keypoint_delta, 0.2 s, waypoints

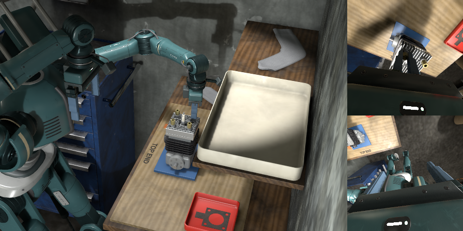R -209 713 1006, 0 100 0, -29 0 -96, 110. L 105 1019 1384, -1 100 -1, -5 -1 -100, 13. Base. Camera 1240, 2 60 80, 100 -3 0

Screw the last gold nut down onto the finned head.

R500500500 L497500501496500514512500483 B500500500
